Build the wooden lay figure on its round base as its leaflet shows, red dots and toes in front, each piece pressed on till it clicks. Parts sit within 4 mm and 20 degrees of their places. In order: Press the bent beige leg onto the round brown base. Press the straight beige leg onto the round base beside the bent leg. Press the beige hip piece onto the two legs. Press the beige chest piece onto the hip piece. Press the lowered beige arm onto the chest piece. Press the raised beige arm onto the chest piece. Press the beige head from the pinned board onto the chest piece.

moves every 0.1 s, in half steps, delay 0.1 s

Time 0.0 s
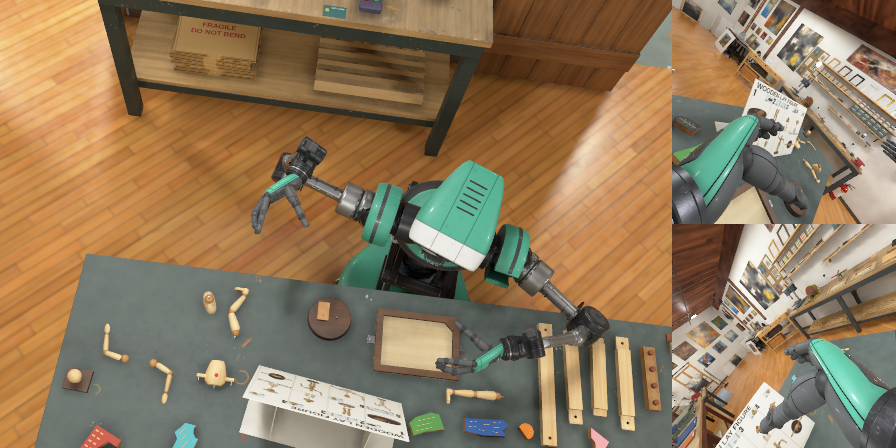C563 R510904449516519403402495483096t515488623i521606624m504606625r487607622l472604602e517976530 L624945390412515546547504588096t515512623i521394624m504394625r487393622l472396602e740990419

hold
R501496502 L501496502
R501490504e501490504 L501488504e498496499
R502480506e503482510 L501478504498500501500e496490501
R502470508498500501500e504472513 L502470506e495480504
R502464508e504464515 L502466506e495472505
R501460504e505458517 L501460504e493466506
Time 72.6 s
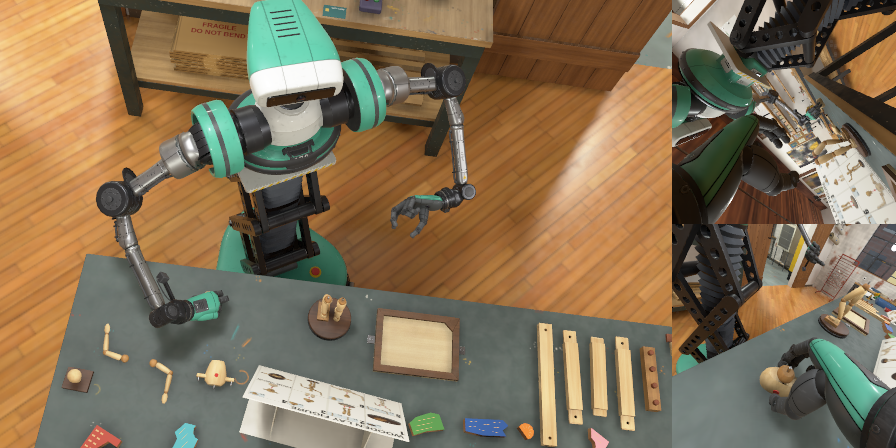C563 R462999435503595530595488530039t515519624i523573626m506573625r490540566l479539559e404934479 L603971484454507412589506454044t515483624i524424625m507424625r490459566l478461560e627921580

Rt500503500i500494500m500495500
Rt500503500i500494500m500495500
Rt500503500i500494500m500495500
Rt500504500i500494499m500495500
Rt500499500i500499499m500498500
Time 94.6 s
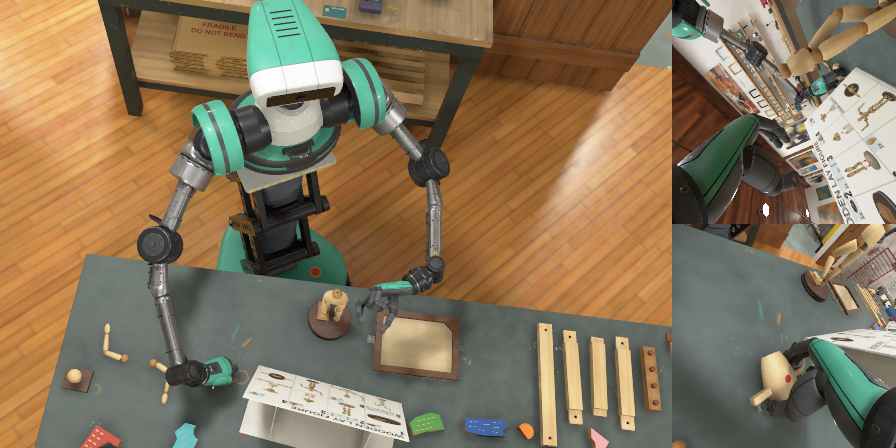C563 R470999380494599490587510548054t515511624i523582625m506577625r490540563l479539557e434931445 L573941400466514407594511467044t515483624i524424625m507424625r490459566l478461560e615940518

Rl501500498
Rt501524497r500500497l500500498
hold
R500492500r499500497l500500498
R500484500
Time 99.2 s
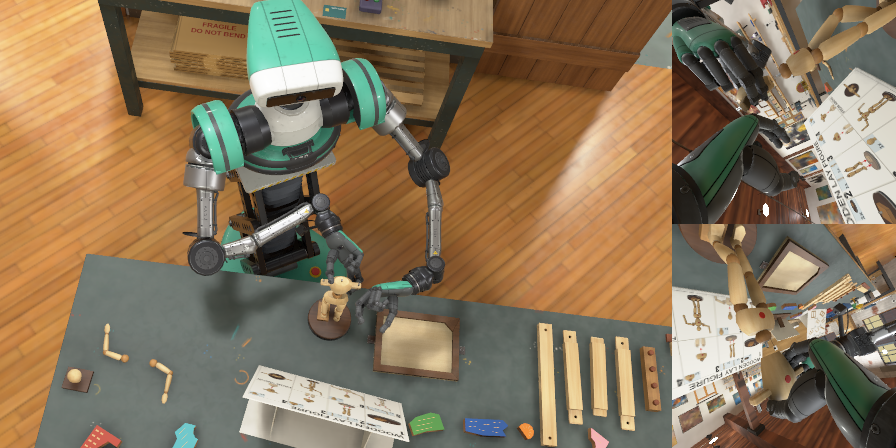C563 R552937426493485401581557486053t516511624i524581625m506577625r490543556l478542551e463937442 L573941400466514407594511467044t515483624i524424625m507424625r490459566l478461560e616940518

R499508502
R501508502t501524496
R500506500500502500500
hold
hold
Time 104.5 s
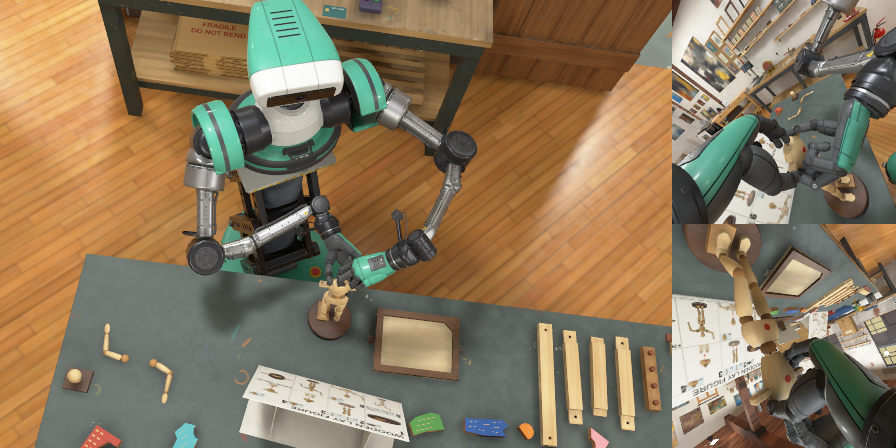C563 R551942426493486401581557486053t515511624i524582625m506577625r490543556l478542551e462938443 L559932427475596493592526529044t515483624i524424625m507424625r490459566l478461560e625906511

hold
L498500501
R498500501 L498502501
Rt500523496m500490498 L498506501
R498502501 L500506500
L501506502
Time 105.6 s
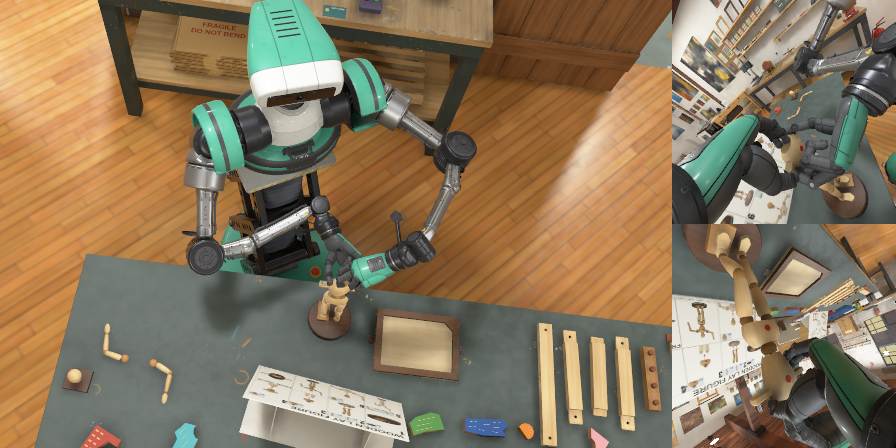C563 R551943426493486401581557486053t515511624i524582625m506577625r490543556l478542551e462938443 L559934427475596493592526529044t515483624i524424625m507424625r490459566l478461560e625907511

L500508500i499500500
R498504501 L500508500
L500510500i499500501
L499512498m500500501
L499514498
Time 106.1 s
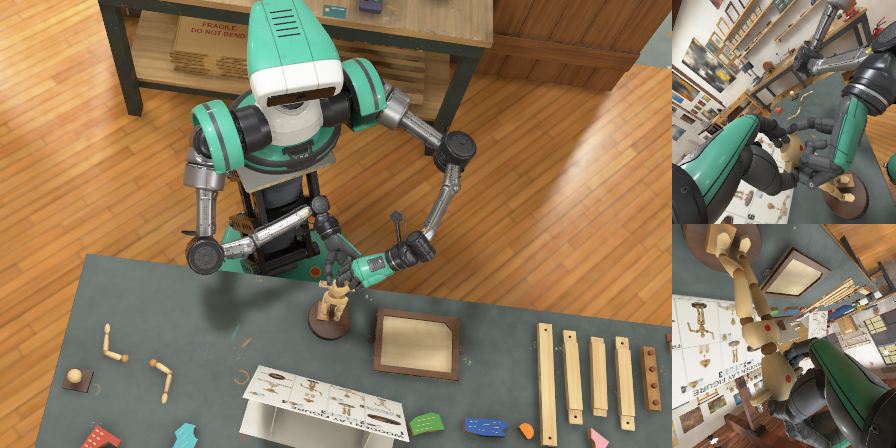C563 R551943426493486401581557486053t515511624i524582625m506577625r490543556l478542551e462938443 L559935427474596492592527529044t515483624i524424626m506423625r490459566l478461560e625907511

L499516498
L498518499m500500501
L498522499
L499524498
R499500498500500500500 L499500498501500498500
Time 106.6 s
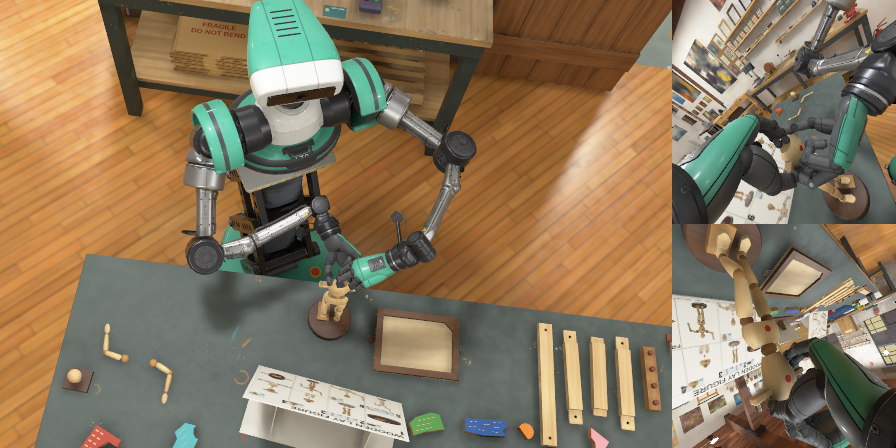C563 R551943426493485401581557486053t515511624i524582625m506577625r490543556l478542551e461938443 L559935427473596491592528529044t515483624i524424626m506423625r490459566l478461560e625908511

Li500500499
Li500500499m500501501
hold
hold
hold
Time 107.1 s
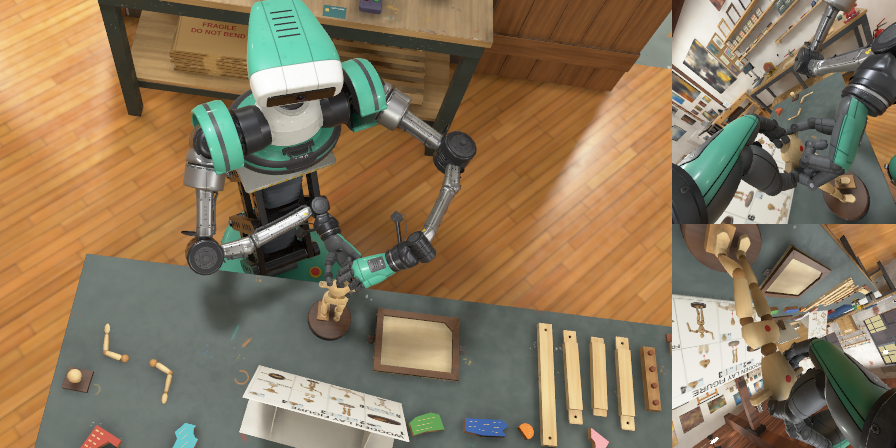C563 R551943426493485401581556486053t515511624i524582625m506577625r490543556l478542551e461939443 L559934427474596492592528529044t515483624i524424625m506424626r490459566l478461560e625908511

Rt500515499i500491499m500494499 L499502498501500498500
Rt500504500i500498500m500498500
Rt500499500i500501500m500501500
Rt500499500i500501500m500501500
Rt500498500i500502500m500502500
Rt500498500i500502500m500502500 Li500500501
Rt500494500i500506500m500510500r500499502l500499501
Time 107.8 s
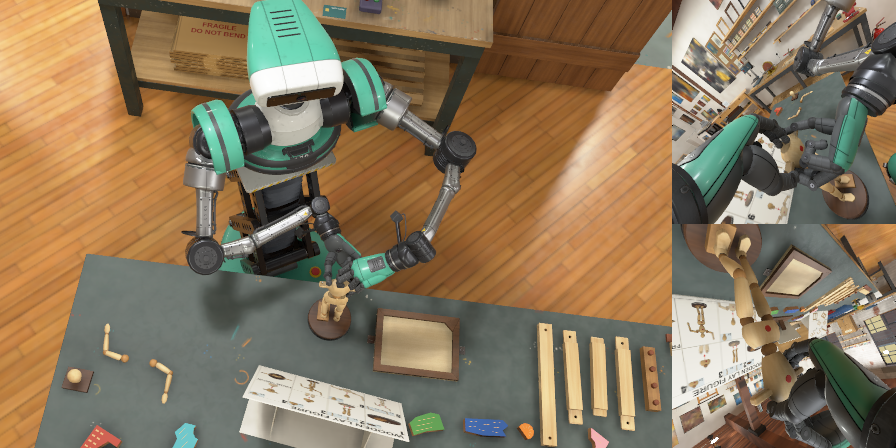C563 R551943426493485401581557486059t515508624i524585625m506580626r490543556l478542551e462938443 L559934427474596492592527529044t515483624i524424625m506424626r490459566l478461560e625907511

Rt500490500i500511500m500514500r500500504l501497503 Lm500500499
Rt500492500m500513500r500499504l500499504 Li500499500
Ri500504500r500497504l501499503
Rr500497504l501499505 L500502500
Rr500499504
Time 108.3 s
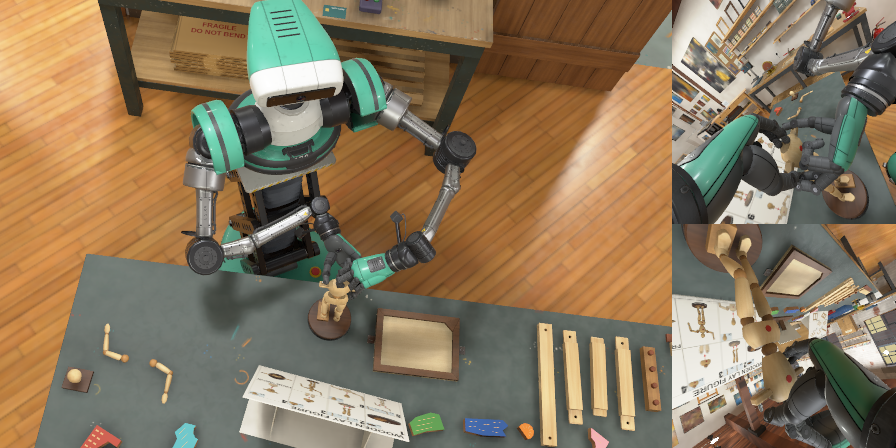C563 R551943426493485401581557486081t515499624i524595626m507595626r490540562l479539556e462938443 L559935427474596492592527529044t515483624i524424626m506423625r490459566l478461560e625907511

Rr500501503l500500504 Lm500500501
Rr500500502l500500502
Rr500500502 L500496500
L500484500
L502466499i499500499
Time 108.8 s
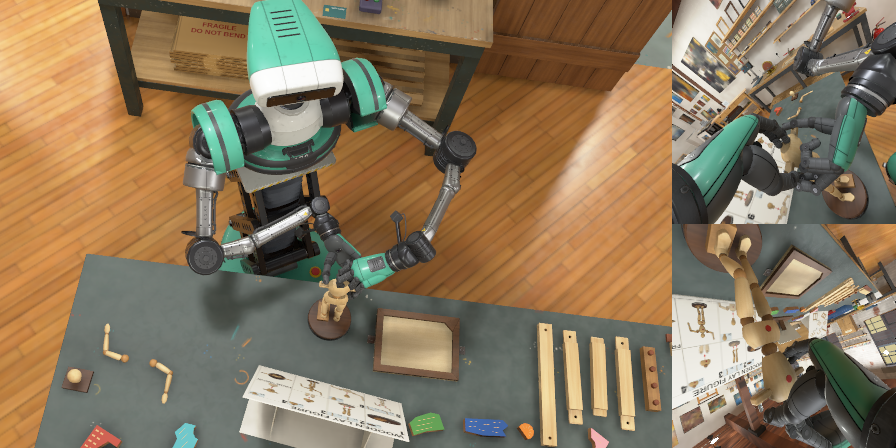C563 R551943426493485401581557486081t515499624i524595626m507595626r490540566l479539559e462938443 L559934427475596492592527529044t515483624i524423626m506423626r490459566l478461560e625907511

L502452499
L502452501
L501470502i501500500
hold
hold
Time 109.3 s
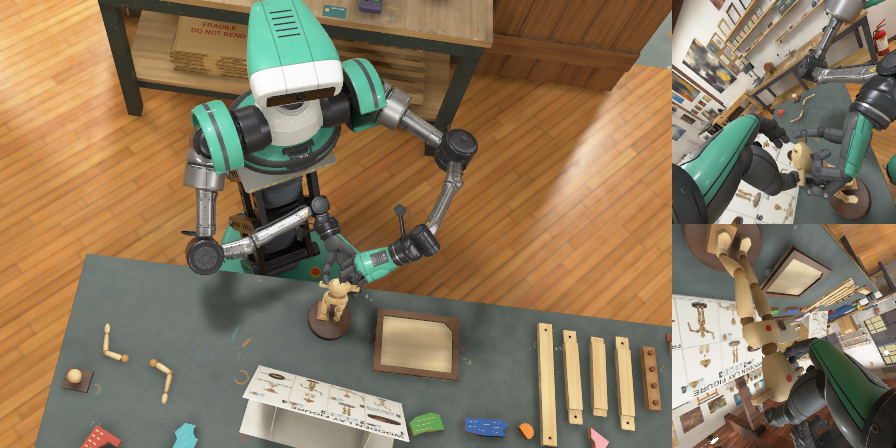C563 R551943426493485401581557486081t515499624i524595626m507595626r490540566l479539559e462938443 L559925428475596492592527529044t515483624i524424625m506423626r490459566l478461560e625903510

hold
hold
L500498500
hold
L500500500
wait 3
R502504529t500503500i500497500m500497500 L500498500
R503510555502500499500t501507501i500498500m500498500r500500499
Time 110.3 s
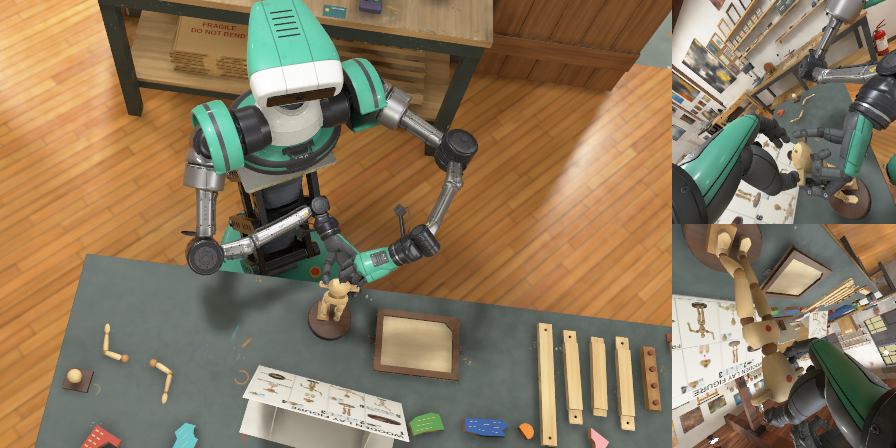C563 R551943426493485401581557486081t515499624i524595626m507595626r490540566l479539559e462939443 L559925427475596492592527529044t515483624i524424625m506423626r490459566l478461560e625903510

R501516562507504496500t500503500r499500500
R496518553516508489500t500505500i500498500m500498499r500500499
R492524538523512485500t500511500i500494500m500494499r500500498l500501498 L500498500
R486526525526514482500t500498500i500499500m500499500r500500501l500501500
R484526517528516480500r500500501l500500501 L499498498
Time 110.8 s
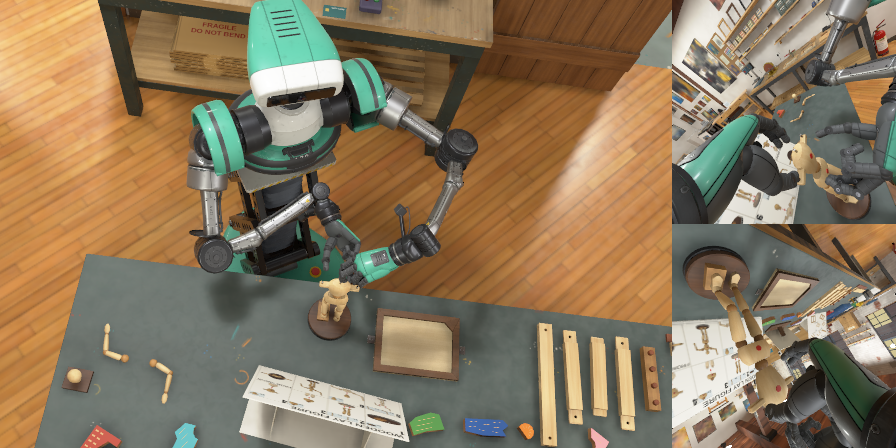C563 R550949439486499401585552488065t515509625i524589626m506589625r490540565l479539558e467947449 L559925427475596492592527529044t515483624i524424625m506423626r490459566l478461560e625903510

R481526516528516480500 L500498500
R481526516528516482500
R480526516528516482500 L501498502
R479526514528518482500 L500498500
R477526513528518482500 L500498500
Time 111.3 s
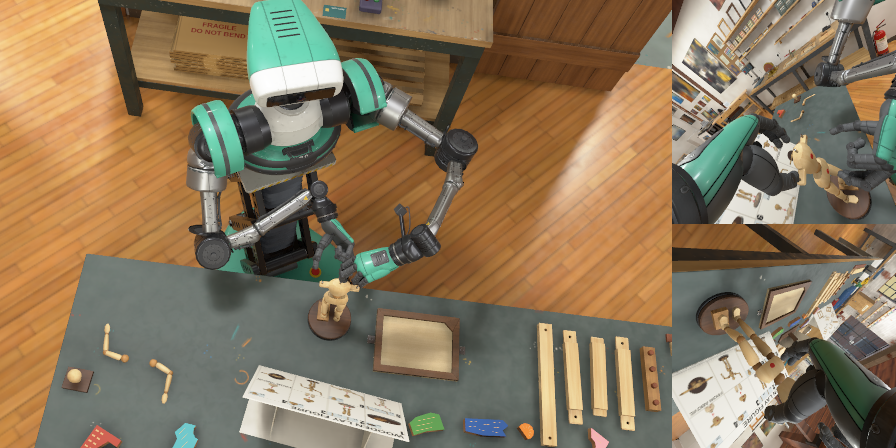C563 R545957444474528407591540487074t515502624i524591626m507591625r490540566l478539560e464953455 L559924427475596492592527529044t515483624i524424625m506423626r490459566l478461560e625903510

R475526513528516482500 L500498500
R474528511528516482500e472514518 L500498500
R474526509528518482500
R471526508526520482500 L500498500
R469526507526520482500 L500498500
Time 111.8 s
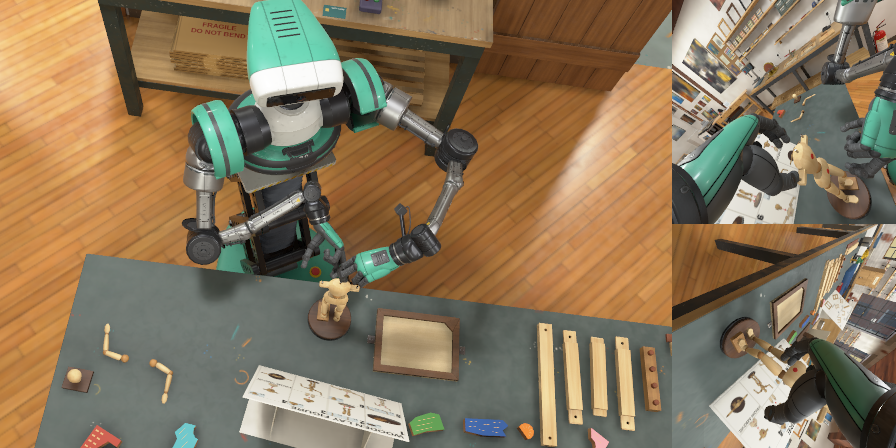C563 R538965447468555423594528481074t515502624i524591626m507591625r490540566l478539560e456958461 L559924427475596492592527529044t515483624i524424625m506423626r490459566l478461560e625903510

R466528505529520484500
R463528502529520484500 L498498501
R463528500527520486500
R460526499527520486500 L500498500
R458526497527522486500 L500498500
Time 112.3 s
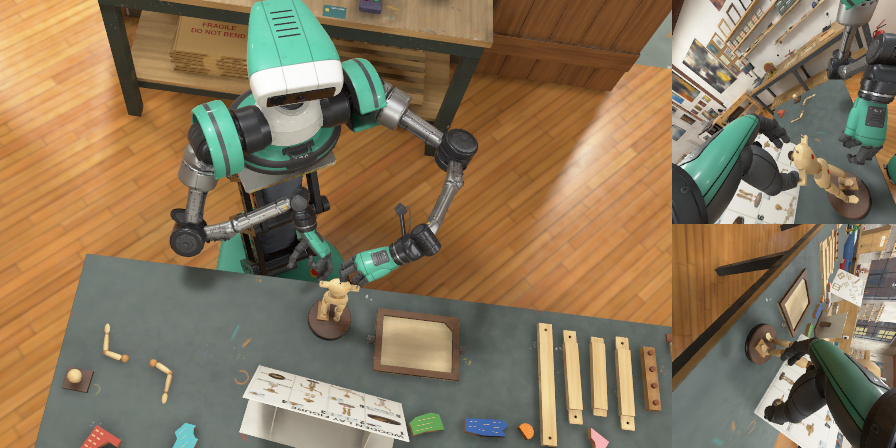C563 R528973449465577446593521470074t515502624i524591626m507591625r490540566l478539560e444960468 L559924427475596492592527529044t515483624i524424625m506423626r490459566l478461560e625903510

R455528494525524487500
R452528492526524489500 L500498500
R449528489526524489500 L500498500
R446528486524526489500
R441528483525526491500 L500498500
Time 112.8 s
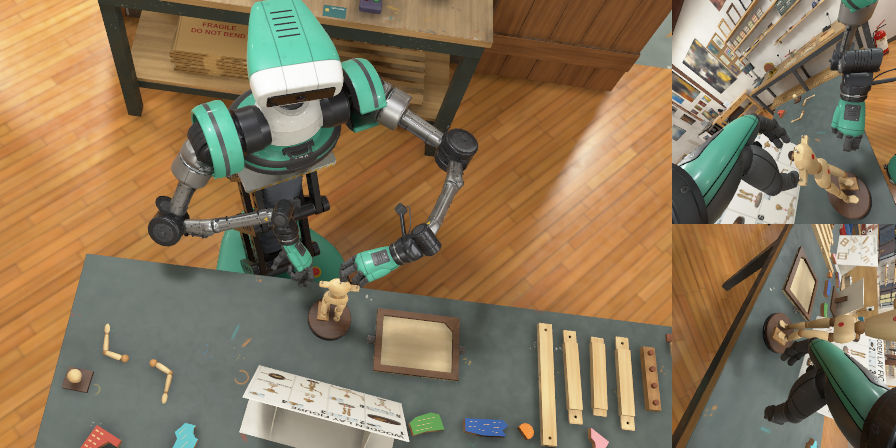C563 R516981448466590474587520455074t515502624i524591626m507591625r490540566l478539560e429957475 L559923427475596492592527529044t515483624i524424625m506423626r490459566l478461560e625903510

R438528480525528491500
R435528474523530494500 L500498500
R432526473521530494500 L501498502
R429524470519532495500
R424524465517532495500e447456519 L500498500
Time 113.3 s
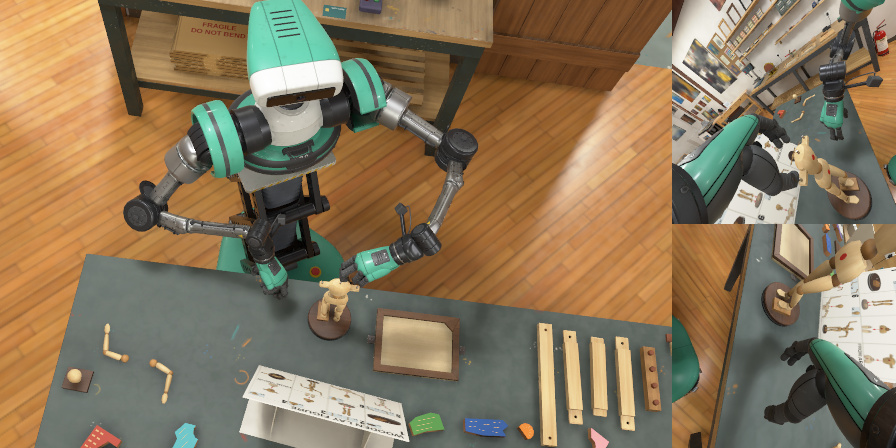C563 R499989443470595502575525439074t515502624i524591626m507591625r490540566l478539560e414949481 L560923427475596492592527529044t515483624i524424625m506423626r490459566l478461560e625903510

R418524460513534496500e451454518 L500498500
R415524457512536499500e458458520 L500498500
R412522454510536499500e466466526 L500498500
R408518453508536500500e473472528
R406516451506536498500
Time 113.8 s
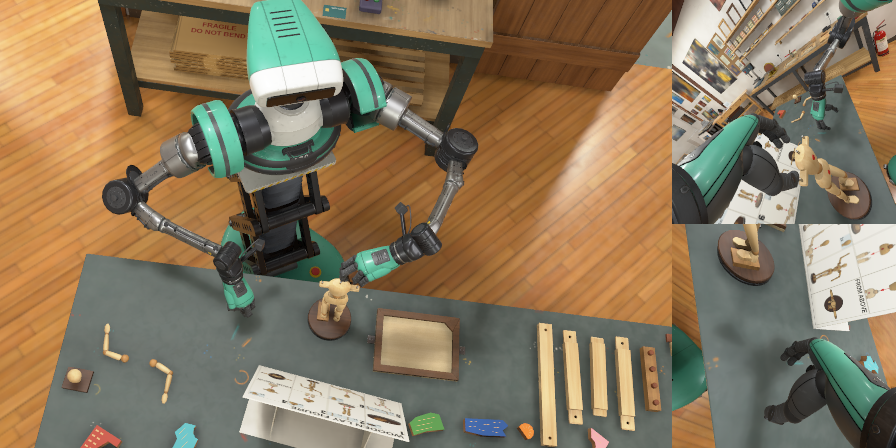C563 R478995433476595522553532422074t515502624i524591626m507591625r490540566l478539560e404939487 L560923427475596492592527529044t515483624i524424625m506423626r490459566l478461560e625902510

R405512450502536499500 L500498500
R405510448498534501500
R405508448496534501500
R405504448494534502500 L501498502
R405500450492532502500
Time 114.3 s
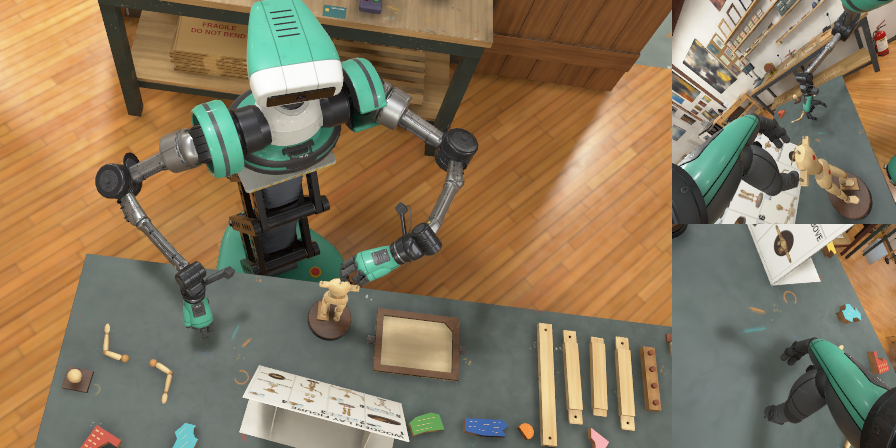C563 R453998419486595529526532409074t515502624i524591626m507591625r490540566l478539560e401937495 L560922427475596492592527529044t515483624i524424625m506423626r490459566l478461560e625902510

R404498452490530501500 L500498500
R404496452486530502500 L500498500
R404494452484530502500
R404490454484528500500
R403488456481526499500 L500498500
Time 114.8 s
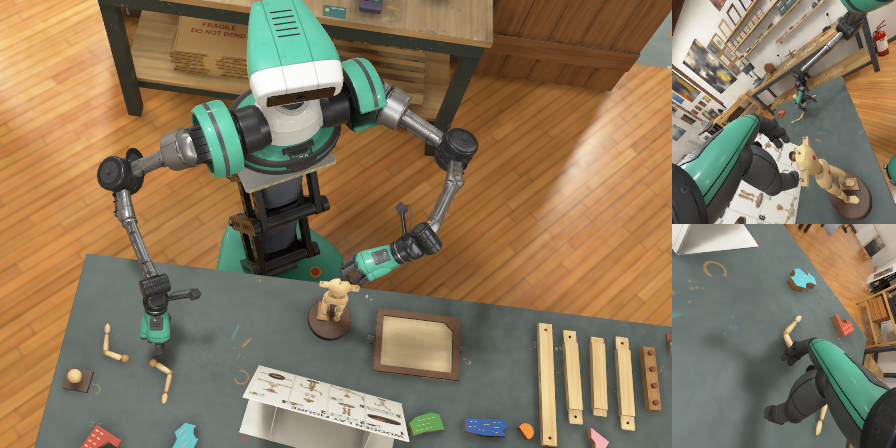C563 R428997406493597522499522402074t515502624i524591626m507591625r490540566l478539560e402939499 L560922427475596492592527529044t515483624i524424625m506423626r490459566l478461560e625902510

R401486459479526500500e501504512
R402482463479526498500 L500498500
R405480466479526498500 L500498500
R423482476481520497500
R446488486487514497500
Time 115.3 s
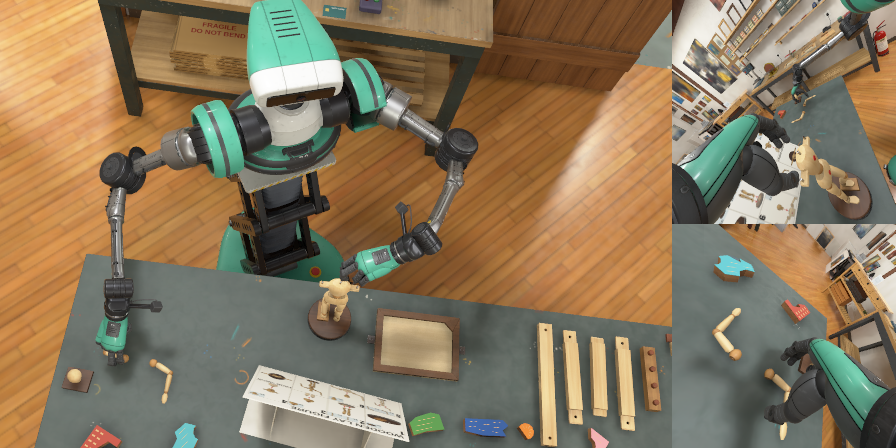C563 R403993395499600505477505403074t515502624i524591626m507591625r490540566l478539560e403941502 L560922427475596492592527529044t515483624i524424625m506423626r490459566l478461560e625902510

R473494493494508500500
hold
R500498500
hold
R501502502t500502500i500498500m500497500
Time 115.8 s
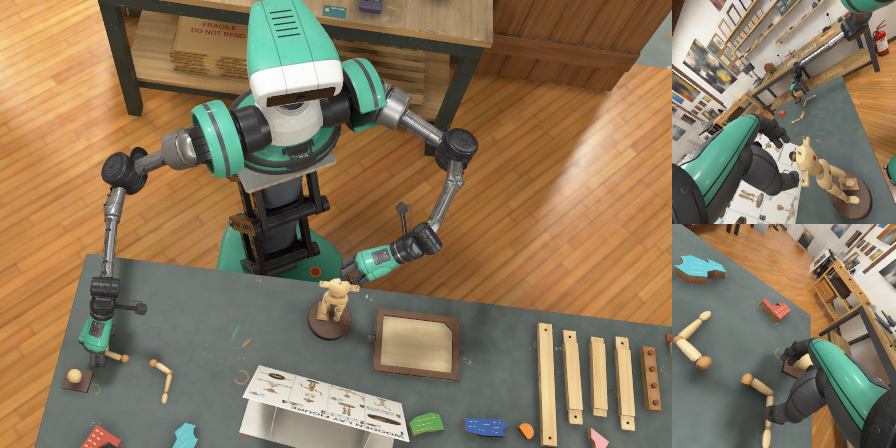C563 R398992394500600501472501404074t515502624i524591626m507591625r490540566l478539560e403941502 L560922427475596492592527529044t515483624i524424625m506423626r490459566l478461560e625902510

R502510501t500508500i500492500m500492500
R502518499t500512500i500489500m500488500
R502526499t500511500i500489500m500488500
R502532499498498501500t500510500i500490500m500495500
R502536501t500503500i500495500m500495500
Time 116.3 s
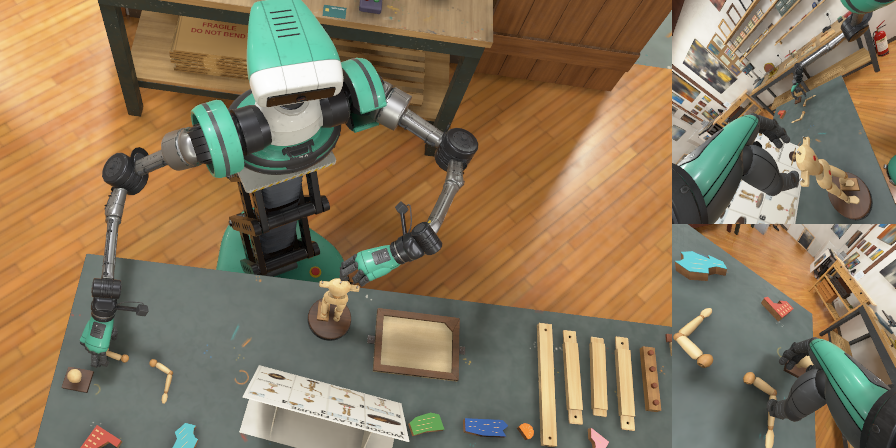C563 R398996394500600501472501404050t515514625i524579626m506578625r490540566l478539560e404943502 L560922427475596492592527529044t515483624i524424625m506423626r490459566l478461560e625902510

R501536502t500502500i500497500
R501534502t500499500i500499500m500499500 L501498502
R500532500t500506499i500495499m500497499r500500499l501500499
R500528500t500502500i500499500m500499500r500500501l501500500
R500518500t500505499i500498499m500497499r500500499l500500499e499500496
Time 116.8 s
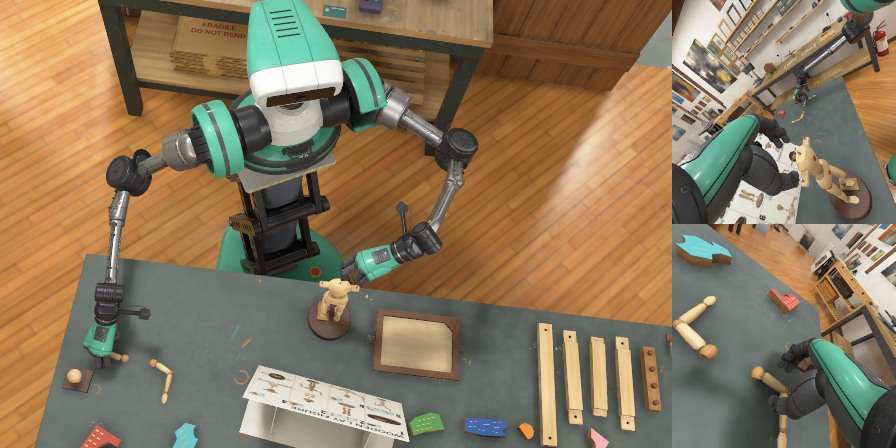C563 R398999394499600500473500404040t515519624i524573625m506574625r490540566l479539560e406945501 L560922427475596492592527529044t515483624i524424625m506423626r490459566l478461560e625902510

R500510500t500499500i500502500m500501500r500500501l500500501 L500500500
Rm500501500l500501500
Rl501500500
hold
hold
hold
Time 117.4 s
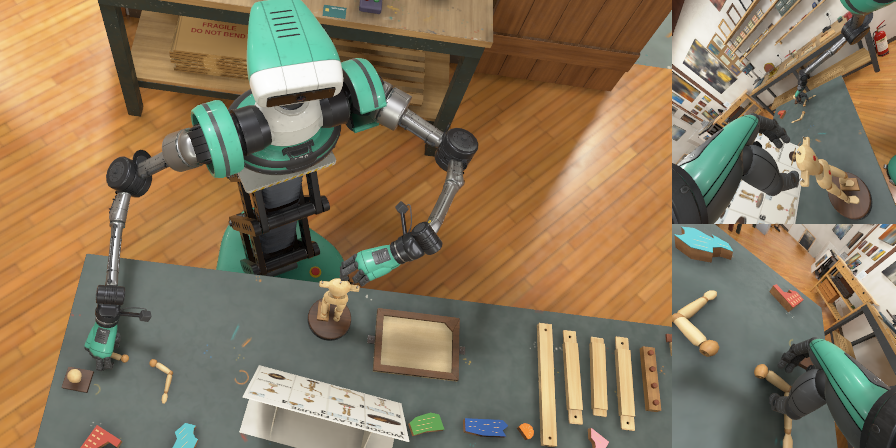C563 R398999394499600500473500404040t515519624i524574625m506575625r490540566l479539560e406945501 L560922427475596492592527529044t515483624i524424625m506423626r490459566l478461560e625902510

Rr500500499
R502498501
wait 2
R500500500
hold
R500502500
R500504500
R500506500
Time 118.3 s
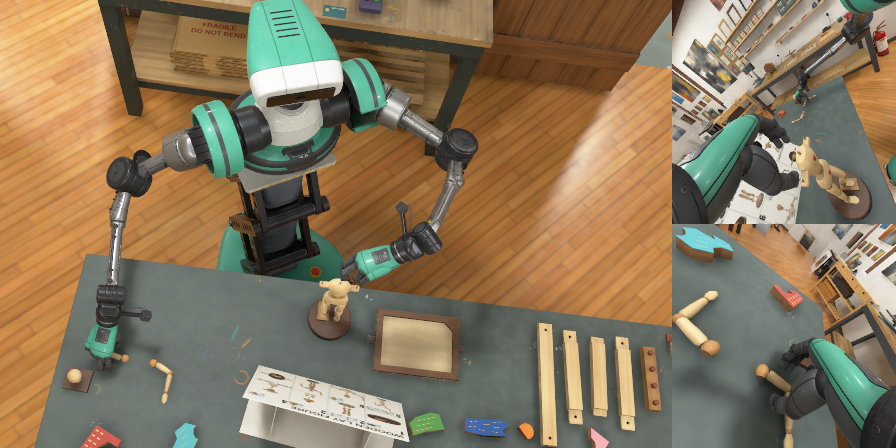C563 R399999394499600500473500404041t515519624i524574625m506575625r490540566l479539559e406945501 L560922427475596492592527529044t515483624i524424625m506423626r490459566l478461560e625902510

R500506500
R500504500
R500504500
R501506502
R501506502
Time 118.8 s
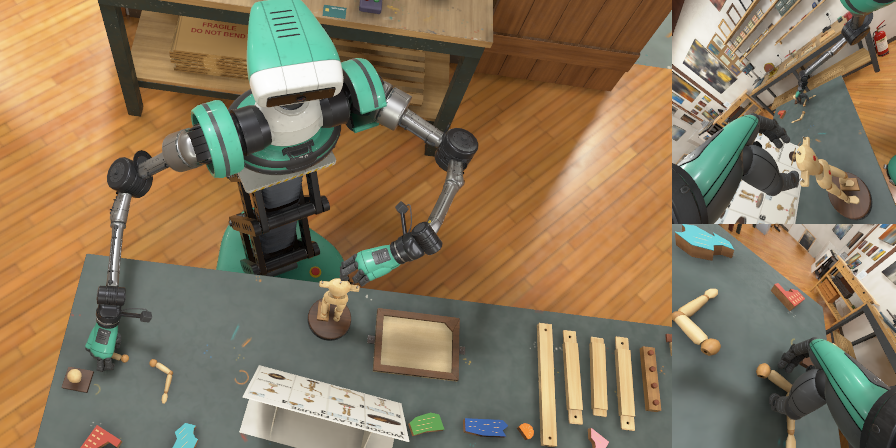C563 R399999394499600500473500404041t515519624i524574625m506575625r490540566l479539559e406945501 L560922427475596492592527529044t515483624i524424625m506423626r490459566l478461560e625902510

R500500500
hold
hold
hold
Rt500501500
hold
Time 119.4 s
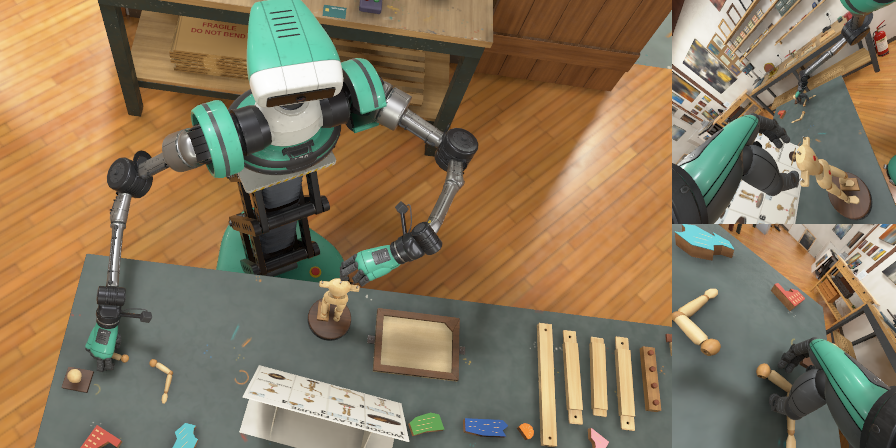C563 R399999394499600500473500404041t515519624i524574625m506575625r490540566l479539559e406945501 L560922427475596492592527529044t515483624i524424625m506423626r490459566l478461560e625902510

Rt500502500i500499500m500498500
R501500502t500505500i500496500m500496500
Rm500495500
Rt500504500i500496500m500496500
Rt500504500i500496500m500496500
Ri500496500m500496500
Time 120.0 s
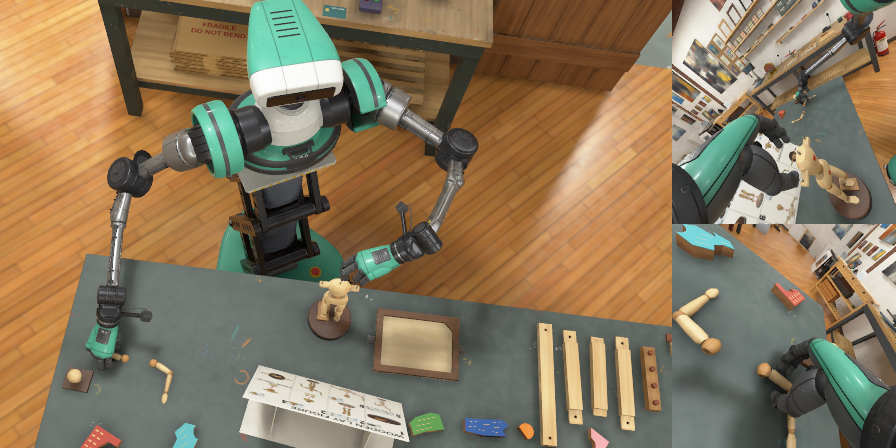C563 R399999394499600500473500404031t515523624i524569625m506569625r490540566l479539559e406945501 L560922427475596492592527529044t515483624i524424625m506423626r490459566l478461560e625902510

Rt500504500i500496500m500496500
Rt500504500i500496500m500496500
Rt500504500i500496500m500496500
Rt500505500i500496500m500496500
Rt500505500i500496500m500495500
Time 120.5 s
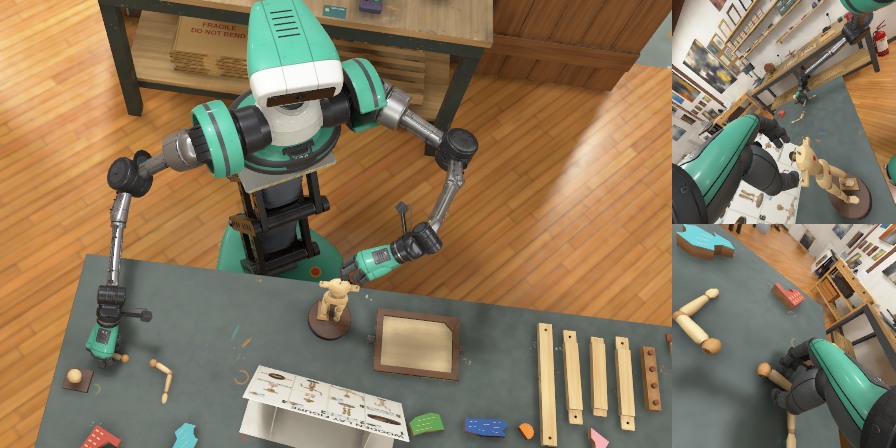C563 R399999394499600500473500404020t515528624i524563625m506562625r490540566l479539559e406945501 L560922427475596492592527529044t515483624i524424625m506423626r490459566l478461560e625902510

Rt500505500i500496500m500495500
Rt500505500i500496500m500495500
Rt500505500i500496500m500495500
Rt500501500m499500500
Rt500507498i500498499m500498499
Rt501512496i499497498m500496497r500500497l500500498
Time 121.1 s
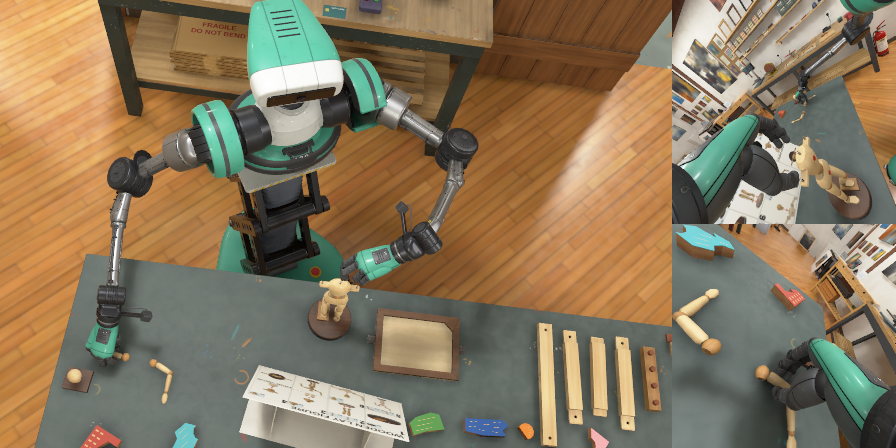C563 R399999394499600500473500404013t515530625i524558626m506558626r490540566l479539559e406945501 L560922428475596492592527529044t515483624i524424625m506423626r490459566l478461560e625902510

Rt501516495i499495498m500494497l500500497
R500500500t501514496r500500497
Ri499493498m499493497r500500497l501500497
Rr500500497
Rr500500497l501501498
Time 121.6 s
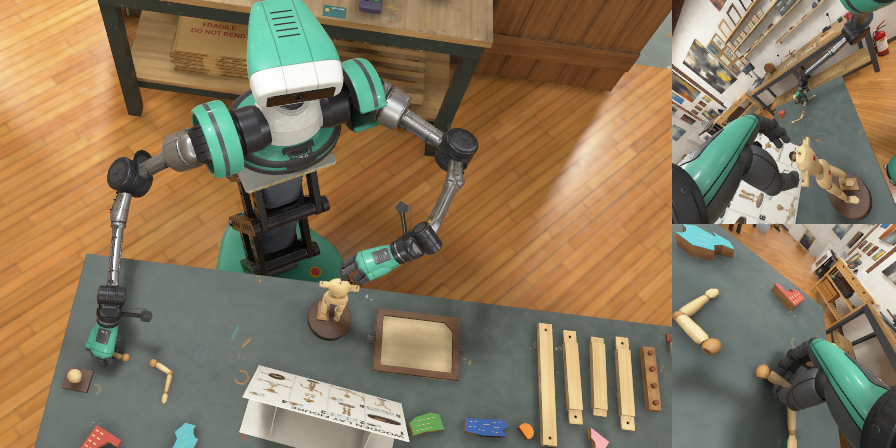C563 R399999394499600500473500404011t515533624i524558625m506558625r490540561l479539555e406945501 L560922427475596492592527529044t515483624i524424625m506423626r490459566l478461560e625902510

Rr500500497l500500498
R500494500
R500486500r500501498l500500498
R500478500
R500472500
R500470500r499501499l500501499
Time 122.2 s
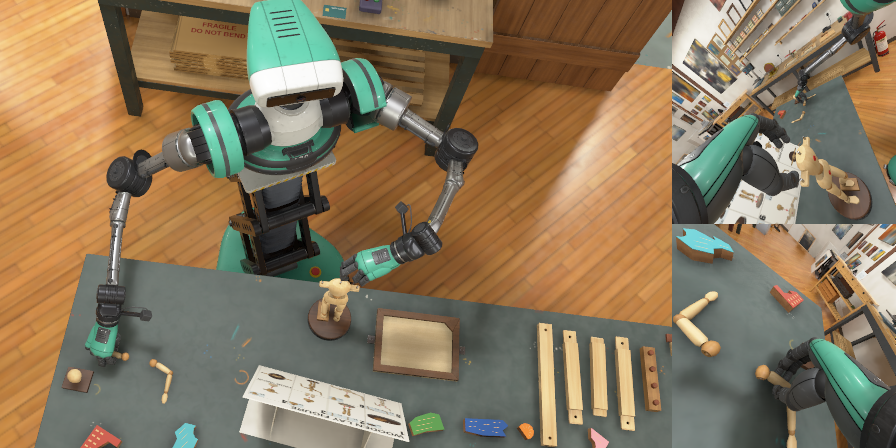C563 R399999394499600500473500404011t515532624i524558625m506557625r490541558l479540552e406944502 L560922427475596492592527529044t515483624i524424625m506423626r490459566l478461560e625902510

R500470500
R500480500
R500492500r500501499l500501499
hold
hold
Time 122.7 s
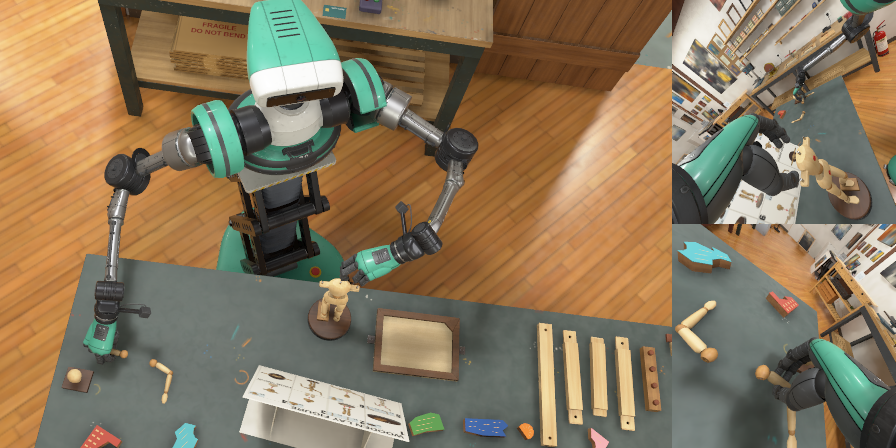C563 R399999394499600500473500404011t515532624i524558625m506557625r490542556l478541551e405943502 L560922427475596492592527529044t515483624i524424625m506423626r490459566l478461560e625902510

B499502500
B497508500
B495516500
R503494503501500502500 B492526501
B489534501
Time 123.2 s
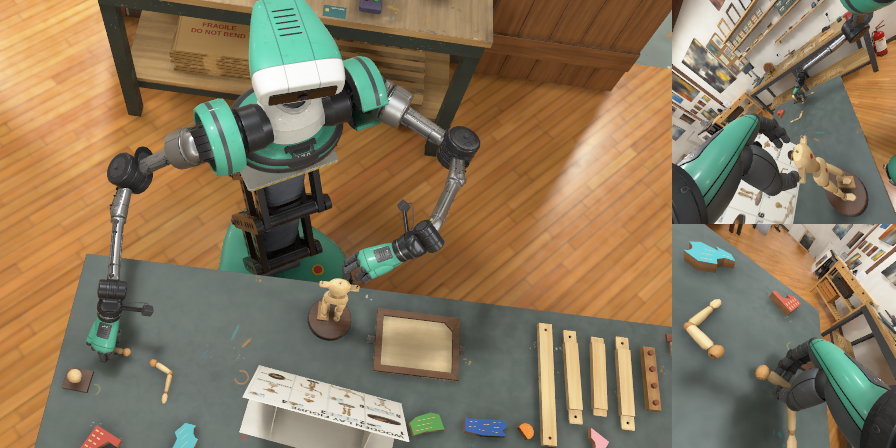C563 R403999398500600501473500404011t515532624i524558625m506557625r490542556l478541551e410943506 L563922431475597493592526529044t515483624i524424625m506423626r490459566l478461560e630902514

B486540501
R505494505 B485544501
B484547501
B484548501
R500500500 B484546501
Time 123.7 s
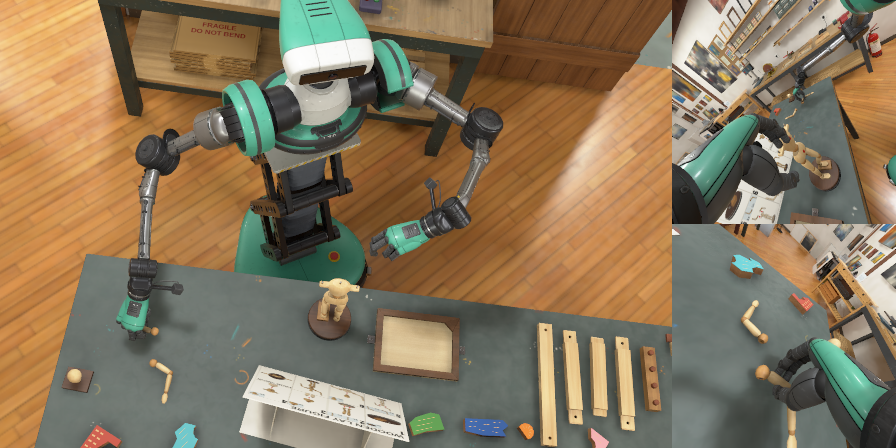C563 R422999415499600500474500404011t515532624i524558625m506557625r490542556l478541551e427943522 L583922449475596492592527529044t515483624i524424625m506423626r490459566l478461560e648902531

B486542501
B488537501
B490530500
B493520500
B496510500
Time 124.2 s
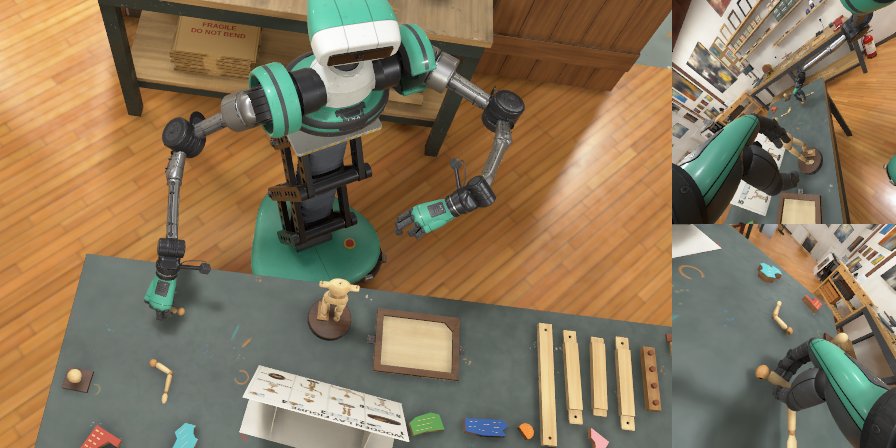C563 R436999428498600500474500404011t515532624i524558625m506557625r490542556l478541551e441943535 L597921462474596492592527529044t515483624i524424625m506423626r490459566l478461560e661902544

hold
hold
hold
hold
hold
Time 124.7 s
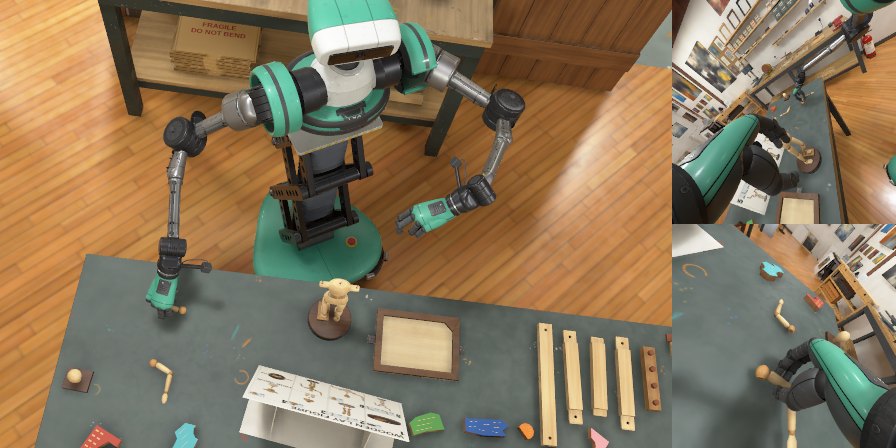C563 R436999427499600501474500404011t515532624i524558625m506557625r490542556l478541551e441943535 L597922462475596492592526529044t515483624i524424625m506423626r490459566l478461560e662902545

hold
hold
hold
R515476502495504504500 L492502492501500502500t500503500i500497501m500497500
R535450507488508508500 L488502487500498506500t500509500i500491501m500491500
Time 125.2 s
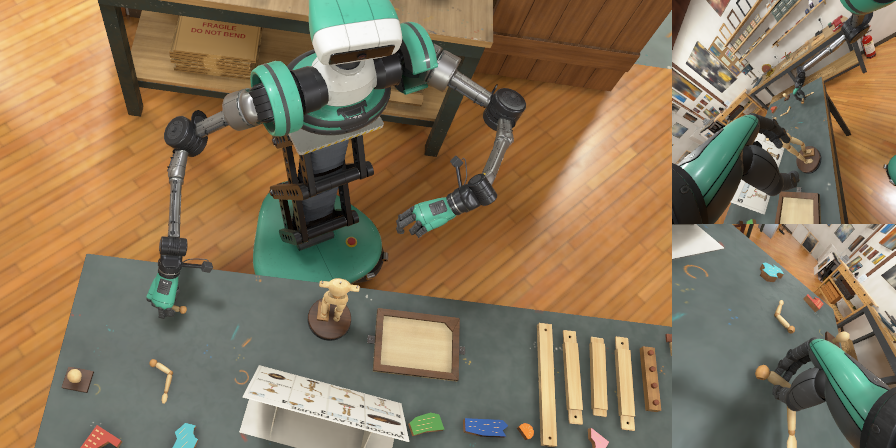C563 R437999428498600499473499404011t515532624i524558625m506557625r490542556l478541551e442944536 L596922461474596492592527529045t515483624i524423625m506423626r490459566l478461560e661902544

R553430512480512510500 L483504484501498510500i500492500
R566422513476514511500 L482504480501498510500
R572418513474512509500 L477506477499498511500
R575422510474510509500 L477504475499496511500
R577426508471508508500 L477506475501496512500
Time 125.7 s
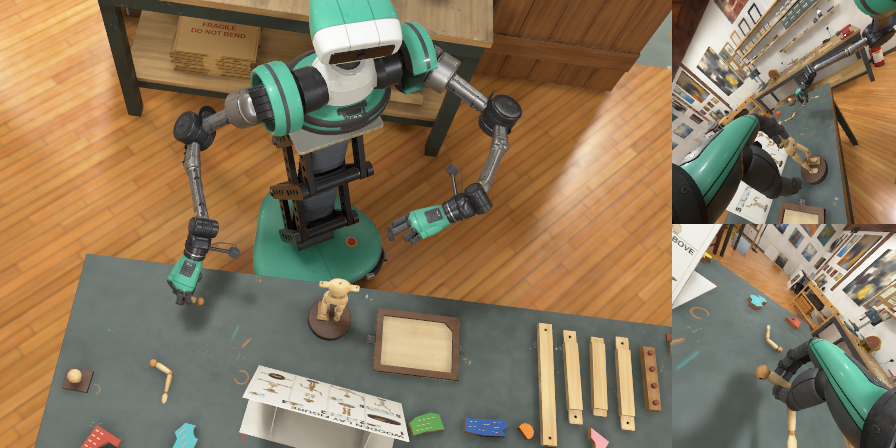C563 R453979430488597478464475410011t515532624i524558625m506557625r490542556l478541551e448950545 L591923456465593492588535531062t515491624i524415625m506415626r490459566l478461560e658905540

R581426507469508507500e530528512 L477504475501496512500
R583428508466506505500e531526508 L477504475499496513500
R585432508466504505500e534528503 L477504477499498511500
R587434507466502505500e539530498 L477506477499498511500
R587436505464502506500e540528493 L477504475499496511500
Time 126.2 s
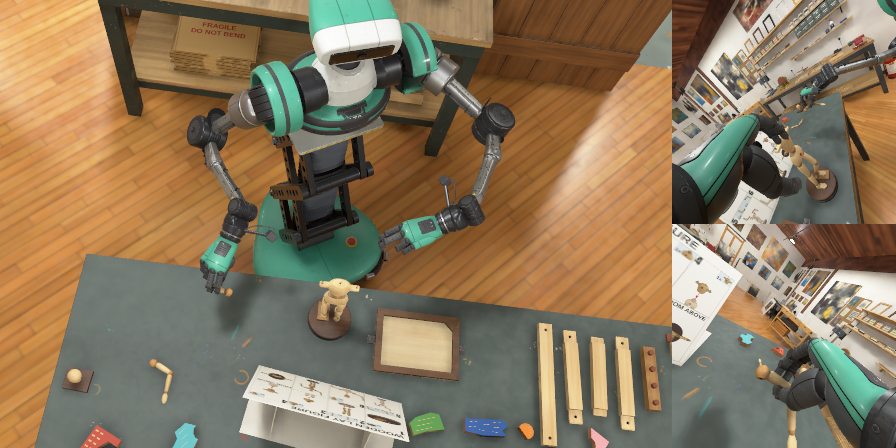C563 R475960431482585451462448424011t515532624i524558625m506557625r490542556l478541551e457958547 L584924450456589491583544534062t515491624i524415625m506415626r490459566l478461560e654909536

R586438503464502504500e541526491 L475506476501496512500
R588442503463500502500e540526487 L475506478501498512500
R588446503462498504500e539524485 L477506477499498511500
R586450503462498504500e539522483 L477506477499496511500
R585450501462496504500e536518480 L477504475499496513500
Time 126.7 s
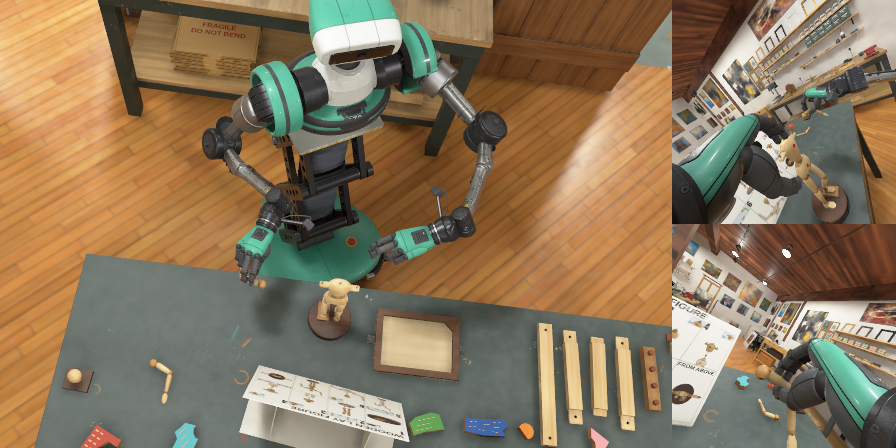C563 R497943431479563425464424446010t515532625i524558625m506557625r490542556l478541551e467965543 L578926443447584490577552536062t515491624i524415625m506415626r490459566l478461560e649912531

R583456500462494504500e533516476 L477504475501498512500
R578462497462494504500e528514474 L477506475501498510500
R576466498462494504500e525510470 L475506478499496511500
R574470496462492504500e518506468 L475504478499496511500
R570478497464490506500e511502466 L477506477499496513500
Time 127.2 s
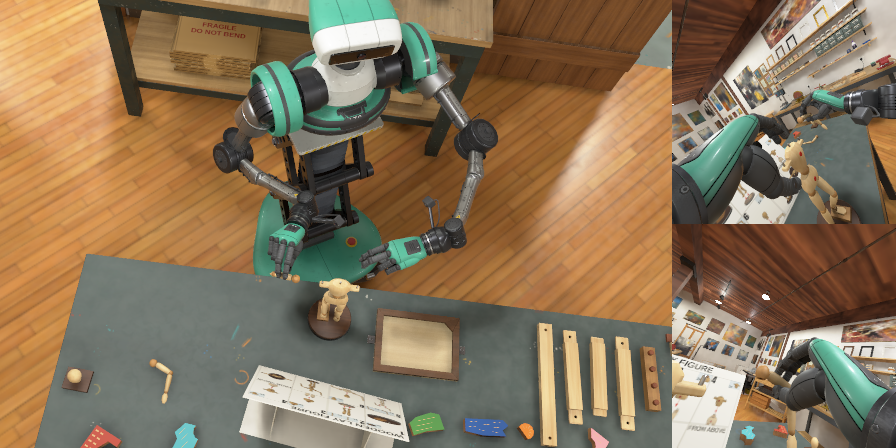C563 R518932430481533408469409474010t515532625i524558625m506557625r490542556l478541551e475968536 L571927437439578489570560538062t515491624i524415625m506415626r490459566l478461560e643916527

R560488494465488508500 L477506475501498512500
R550498492465488508500 L477504477501498510500
R531510491473488507500 L480502481500498508500
R515518494483490507500 L486504487500498506500
R503514497493494504500
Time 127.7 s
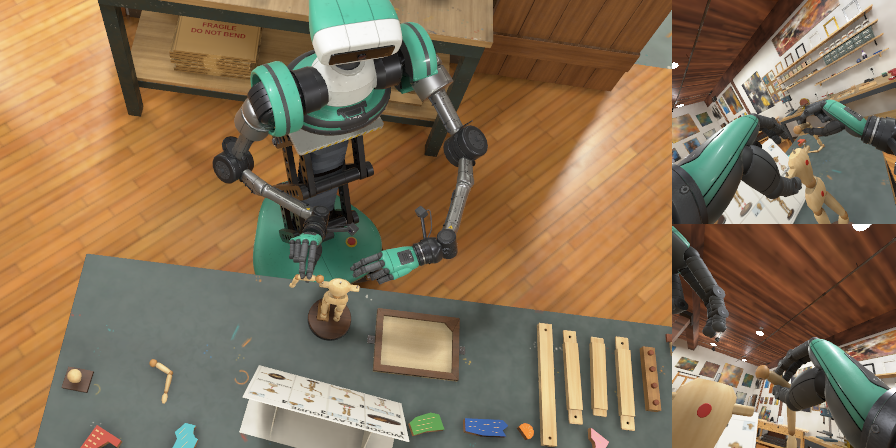C563 R530932428489507401477403495010t515532625i524558625m506557625r490542556l478541551e474967528 L566928432432573489564566539062t515491624i524415625m506415626r490459566l478461560e636918524

R500504500
hold
Ri498493498m500494498r500501499
R500500500
R502506501500498500500
